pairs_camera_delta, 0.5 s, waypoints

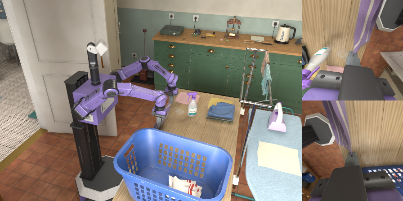R 55 162 1754, -3 87 49, 94 19 -28, 2. L 159 8 2003, 1 82 58, -94 -19 28, 2. Base. Camera 2032, -1 -85 -53

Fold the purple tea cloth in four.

R: position x=+2 y=+5 z=+3 rotation rx=-0.2 ry=+0.4 rz=-0.8 grip=-2 | L: position x=+2 y=+6 z=+1 rotation rx=-0.5 ry=+0.7 rz=-0.4 grip=-2 | base forward=+0 left=+0 turn_left=+0.0
